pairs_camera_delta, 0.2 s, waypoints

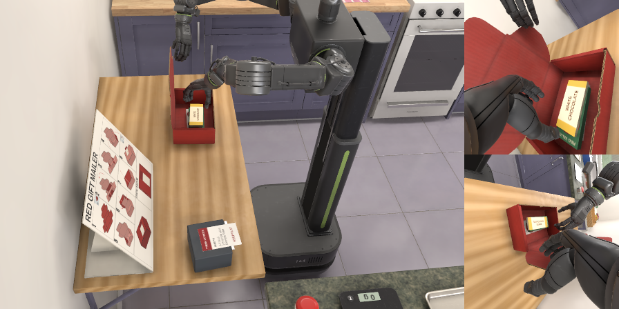R -207 -389 1751, -52 61 60, 46 79 -41, 57, tips 12 4 104, 17 74 105, 4 74 105, -10 75 102, -23 76 91. L -122 -191 1658, -16 77 61, 84 43 -33, 57, tips 12 -4 104, 18 -74 106, 3 -74 105, -11 -75 102, -23 -76 91. Base. Camera 1200, 5 -69 -72

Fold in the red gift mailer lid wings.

R: position x=+0 y=+0 z=+0 rotation rx=+0.1 ry=+0.0 rz=+0.0 grip=-1 thumb thumb_x=+0 thumb_y=+0 thumb_z=+0 index index_x=+0 index_y=+0 index_z=+0 middle middle_x=+0 middle_y=+0 middle_z=+0 ring ring_x=+0 ring_y=+0 ring_z=+0 little little_x=+0 little_y=+0 little_z=+0 | L: position x=+2 y=+11 z=-35 rotation rx=-3.9 ry=+8.1 rz=+10.1 grip=+1 thumb thumb_x=+0 thumb_y=+0 thumb_z=+0 index index_x=+0 index_y=+0 index_z=+0 middle middle_x=+0 middle_y=+0 middle_z=+0 ring ring_x=+0 ring_y=+0 ring_z=+0 little little_x=+0 little_y=+0 little_z=+0 | base forward=+0 left=+0 turn_left=+0.0
